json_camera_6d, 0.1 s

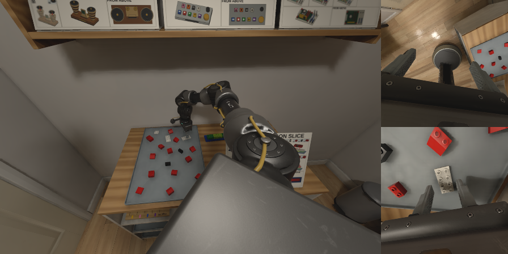R -33 51 916, 0 75 66, -41 -60 69, 46. L -543 106 196, 0 75 66, 58 -54 61, 110. Base. Head -54 41. Camera 693, 0 -75 -66
{"right": {"position": [-0.033, 0.051, 0.916], "rotation": [-0.910, 0.275, -0.311, -0.415, -0.598, 0.686], "gripper": 0.046}, "left": {"position": [-0.543, 0.106, 0.196], "rotation": [-0.813, -0.383, 0.437, 0.582, -0.537, 0.611], "gripper": 0.110}, "base": [0.000, 0.000, 0.000], "head": [-0.950, 0.721]}

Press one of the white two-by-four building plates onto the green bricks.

{"right": {"position": [-0.032, 0.050, 0.917], "rotation": [-0.910, 0.275, -0.311, -0.415, -0.598, 0.686], "gripper": 0.046}, "left": {"position": [-0.543, 0.106, 0.195], "rotation": [-0.813, -0.384, 0.437, 0.582, -0.537, 0.611], "gripper": 0.110}, "base": [0.000, 0.000, 0.000], "head": [-0.948, 0.721]}
